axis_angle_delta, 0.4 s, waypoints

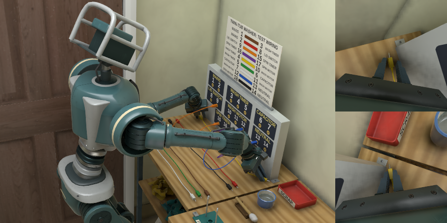R 615 -267 19, 44 -33 -84, -84 -47 -26, 11. L 661 278 20, 49 26 -83, 75 -61 25, 27. Base. Camera -505 -1315 1149, 45 74 -49, 87 -49 5

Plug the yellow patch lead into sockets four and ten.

right position: 0.0 -0.1 -0.2; rotation: -0.45 0.85 -0.28 0.2; gripper: 0.0
left position: 0.0 0.0 -0.3; rotation: -0.75 0.65 0.10 0.2; gripper: 0.0
base: 0.0 0.0 0.0
